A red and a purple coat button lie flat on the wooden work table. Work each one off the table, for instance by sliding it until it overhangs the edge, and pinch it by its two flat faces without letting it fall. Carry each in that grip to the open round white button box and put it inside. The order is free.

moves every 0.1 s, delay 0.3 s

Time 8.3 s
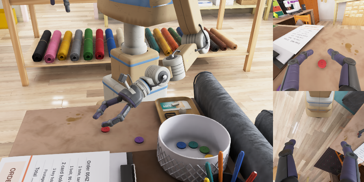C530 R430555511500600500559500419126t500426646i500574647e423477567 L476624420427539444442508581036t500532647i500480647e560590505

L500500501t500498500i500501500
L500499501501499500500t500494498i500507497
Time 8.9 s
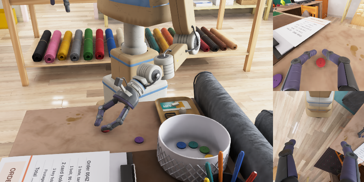C530 R430555511500600500559500419126t500426646i500574647e423477567 L476627419436546438431500572012t500517645i500488645e553592509

L501497502
L501496502
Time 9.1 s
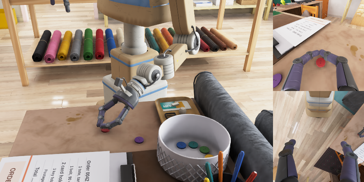C530 R430555511500600500559500419126t500426646i500574647e423477567 L476627419436546438431500572000t500510643i500496642e553592509

hold
L500498501
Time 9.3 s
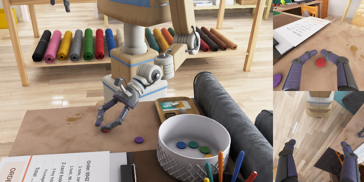C530 R430555511500600500559500419126t500426646i500574647e423477567 L476627419436546438431500572011t500515645i500488646e553592509

hold
hold
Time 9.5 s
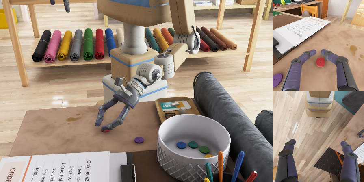C530 R430555511500600500559500419126t500426646i500574647e423477567 L476627419436546438431500572012t500515646i500486647e553592509

L500500501
L499502501
L499504501
L499504501
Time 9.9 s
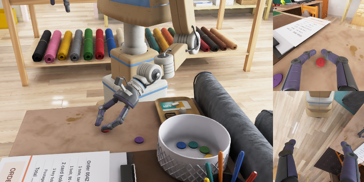C530 R430555511500600500559500419126t500426646i500574647e423477567 L476627419436546438431500572013t500515646i500486647e553592509

L500504500
L500504500
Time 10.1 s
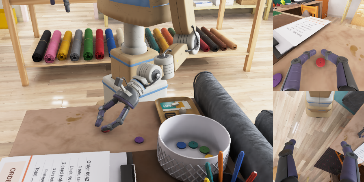C530 R430555511500600500559500419126t500426646i500574647e423477567 L476627419436546438431500572013t500515646i500486647e553592509

L500504501
L499503501
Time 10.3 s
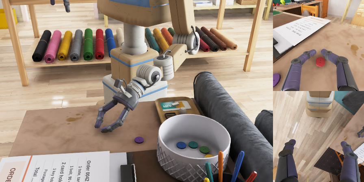C530 R430555511500600500559500419126t500426646i500574647e423477567 L475629419436546438431500572013t500515646i500486647e553592509

L500504501
L500504501
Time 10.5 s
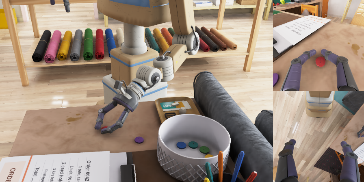C530 R430555511500600500559500419126t500426646i500574647e423477567 L475630419436546438431500572013t500515646i500486647e552592509

L500503501
L501498501
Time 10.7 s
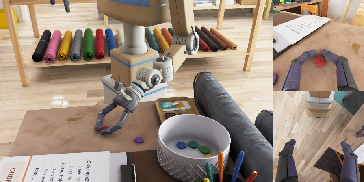C530 R430555511500600500559500419126t500426646i500574647e423477567 L475631419436546438431500572013t500515646i500486647e552592509

L501498501
hold
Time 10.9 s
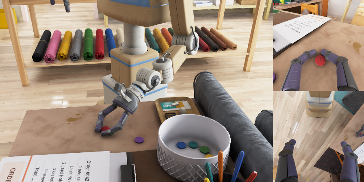C530 R430555511500600500559500419126t500426646i500574647e423477567 L475632419436545438431500572012t500515646i500486647e552593509

hold
hold
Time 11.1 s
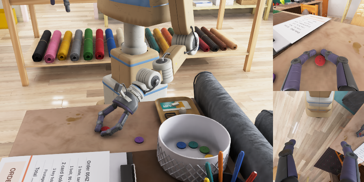C530 R430555512500600500559500419126t500426646i500574647e423477566 L475632419436545438431500572012t500515646i500486647e552592509

hold
L500498502
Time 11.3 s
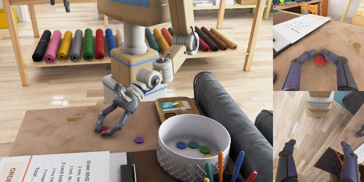C530 R430555511500600500559500419126t500426646i500574647e423477566 L475632419436546438431500572012t500515646i500486647e552593509

L501498504
L502498508
L503498511
L505499516
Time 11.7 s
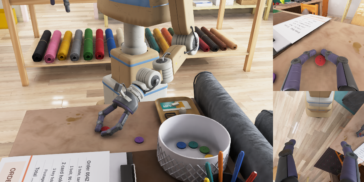C530 R430555511500600500559500419126t500426646i500574647e423477567 L475632419436546438431500572012t500515646i500486647e552592509

L506499521
L507498526
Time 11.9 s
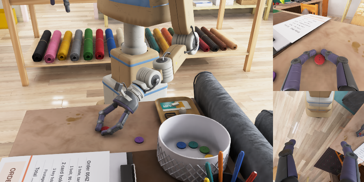C530 R430555511500600500559500419126t500426646i500574647e423477567 L476632420436546438431500572012t500515646i500486647e552592510

L508498529
L509499530
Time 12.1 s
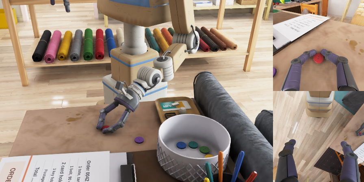C530 R430555511500600500559500419126t500426646i500574647e423477567 L476632423436546438431500572012t500515646i500486647e553592513

L509499530
L509499530
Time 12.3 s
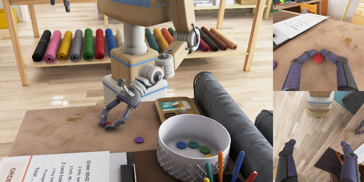C530 R430555511500600500559500419126t500426646i500574647e423477567 L478632428436546438431500572012t500515646i500486647e555590518

L508499530e512487522
L508499527e515488514
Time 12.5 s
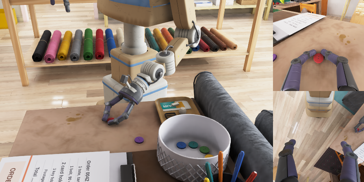C530 R430555511500600500559500419126t500426646i500574647e423477566 L480632435436546438431500572012t500515646i500486647e556588524

L506499522e512490511
L504498516e508493507
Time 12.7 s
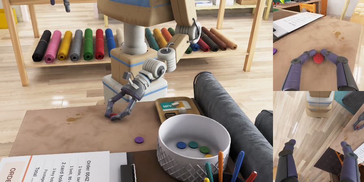C530 R430555511500600500559500419126t500426646i500574647e423477566 L482632441436546438431500572012t500515646i500486647e558586529

L502499510e506495503
L501499505
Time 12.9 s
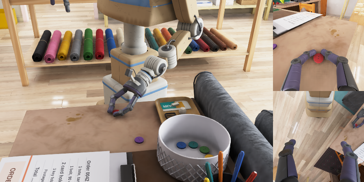C530 R430555512500600500559500419126t500426646i500574647e423477566 L483632446436546438430500572012t500515646i500486647e561583533

L501499502
hold
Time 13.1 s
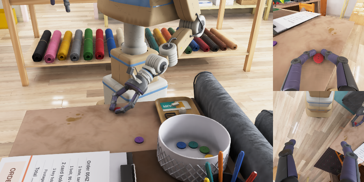C530 R430555511500600500559500419126t500426646i500574647e423477566 L484632450436546438431500572012t500515646i500486647e563581535

hold
hold
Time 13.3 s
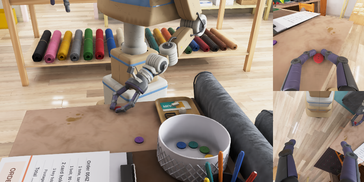C530 R430555511500600500559500419126t500426646i500574647e423477566 L484632451436546438431500572012t500515646i500486647e564581535

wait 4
L502498506
L503498511t500500499e507495503
L504498515e512493503
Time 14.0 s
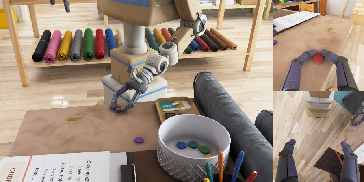C530 R430555511500600500559500419126t500426646i500574647e423477566 L484632451436546438431500572012t500515646i500486647e564581535

L505499517e510492506
L505498516t500500501
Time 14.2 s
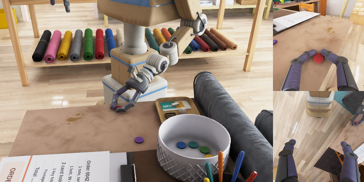C530 R430555511500600500559500419126t500426646i500574647e423477566 L485632452436546438430500572012t500515646i500486647e564580536

L504498514t500500501
L502499509
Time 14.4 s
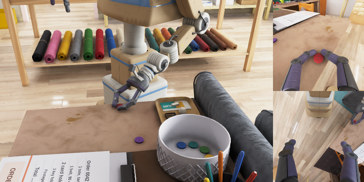C530 R430555511500600500559500419126t500426646i500574647e423477566 L486632455436546438431500572012t500515645i500486647e566579536

L501499506
hold
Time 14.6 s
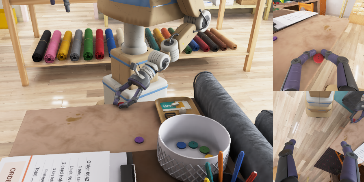C530 R430555511500600500559500419126t500426646i500574647e423477566 L487632459436546438431500572013t500515646i500486647e568577538

Lt500505500i500495500
L500497500t500506500i500494500
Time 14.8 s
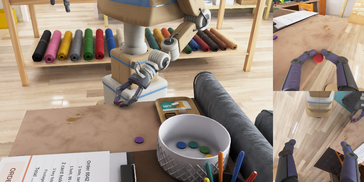C530 R430555512500600500559500419126t500426646i500574647e423477566 L487632460436546438431500572012t500515646i500486647e568576540

L500496499499501499500
L499495499496503497500
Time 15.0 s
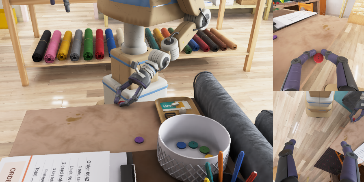C530 R430555511500600500559500419126t500426646i500574647e423477566 L487632460436546438431500572013t500515646i500486647e568575540

L498494500492505494500
L497494503490506491500
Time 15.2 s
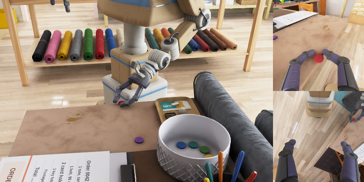C530 R430555511500600500559500419126t500426646i500574647e423477566 L487631460436546438431500572022t500520646i500482647e568575540

L498494506488507489500
L499496508487508489500
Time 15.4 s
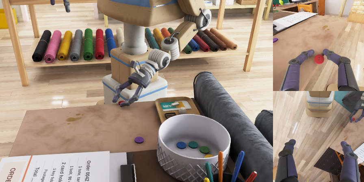C530 R430555511500600500559500419126t500426646i500574647e423477566 L487631460436545438433505574024t500521646i500480647e568575540

L499498508487509489500
L500500507488509488500
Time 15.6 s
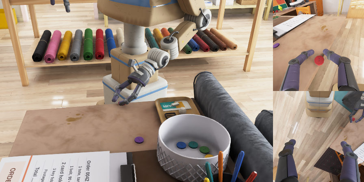C530 R430555511500600500559500419126t500426646i500574647e423477566 L486630460436545438437515576024t500521646i500480647e568575540

L500502506488508488500
L500504504487508489500
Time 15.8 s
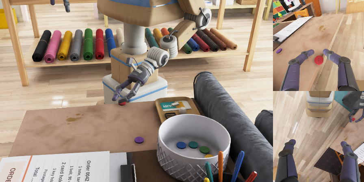C530 R430555512500600500559500419126t500426646i500574647e423477566 L486629462436544438444528578024t500521646i500480647e569575541

L501504503487508489500
L502504502487508489500
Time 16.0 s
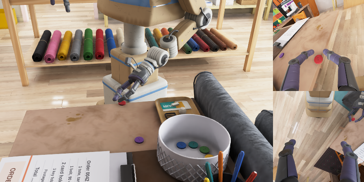C530 R430555511500600500559500419126t500426646i500574647e423477566 L486630463436545438452540578024t500521646i500480647e569574541

L502504503488508489500
L502504503488509489500
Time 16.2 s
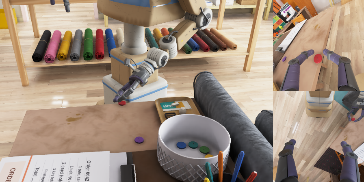C530 R430555512500600500559500419126t500426646i500574647e423477566 L486631464436544437460551576024t500521646i500480647e569574541

L503503503487509488500
L505502502487508488500
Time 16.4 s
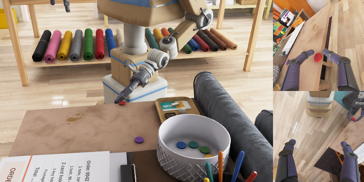C530 R430555511500600500559500419126t500426646i500574647e423477566 L486632464436544437469561573024t500521646i500480647e570574540

L506500502488508489500
L505499503487508489500
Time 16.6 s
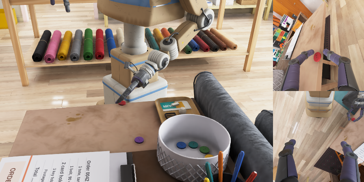C530 R430555511500600500559500419126t500426646i500574647e423477566 L487633464435543437480569569024t500521646i500480647e571575539

L504499503488508489500
L503498502488508489500
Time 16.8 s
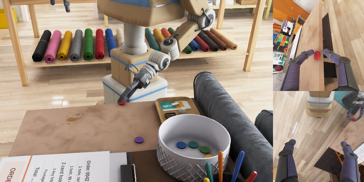C530 R430555511500600500559500419126t500426646i500574647e423477566 L488634465435543437490577563024t500521646i500480647e572574538

L502498502490507491500
L501498502494504495500
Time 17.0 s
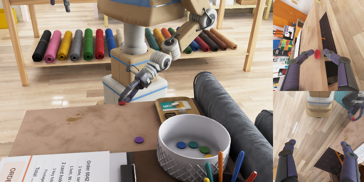C530 R430555511500600500559500419126t500426646i500574647e423477566 L489634465435542437500583556024t500521646i500480647e573574537

hold
hold
